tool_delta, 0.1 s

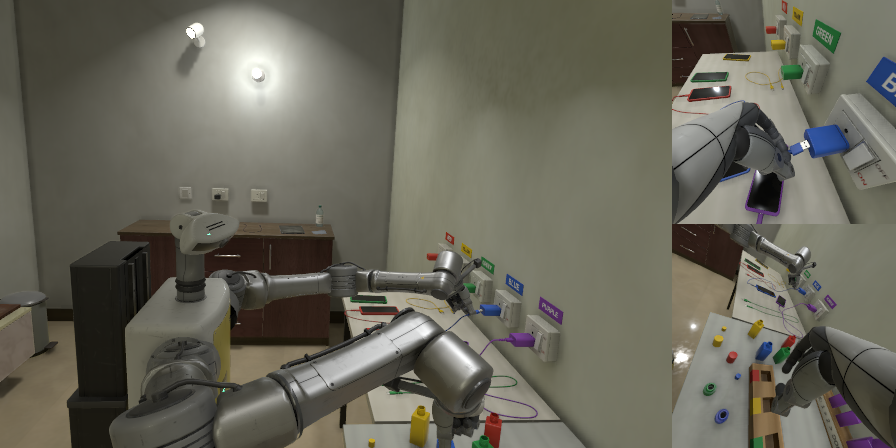R 203 488 656, 3 100 8, 43 -9 90, 8, tips 17 33 122, 18 68 123, 7 47 80, -11 43 71. L 457 551 1379, 56 82 -9, 15 -21 -97, 0, tips 19 -46 123, 19 -61 123, 7 -49 68, -11 -46 60. Base. Camera 690, 1 19 98, 100 -4 0

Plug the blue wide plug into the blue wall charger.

R500500500t500500500i500501501m500500500r500500500 L503500497500486504500t505468479i507530477m500500500r500500500
